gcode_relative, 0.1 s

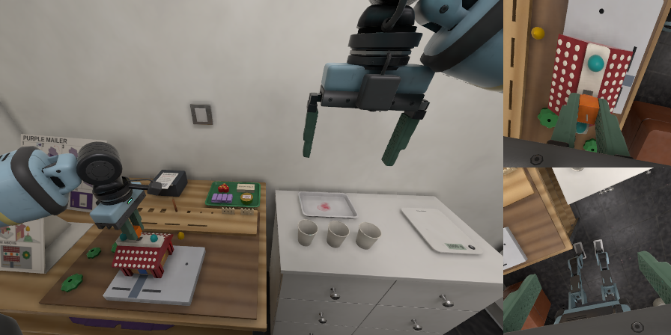R 426 -73 441, 0 0 -100, 0 -100 0, 110. L 389 384 176, 0 0 -100, -99 -16 0, 19. Base. Camera 141 19 580, 82 18 -54, 21 -98 0

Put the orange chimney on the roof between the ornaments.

T2 G91 G1 X0.0 Y-0.3 Z-2.3 A0.0 B0.0 C0.0 S10.9
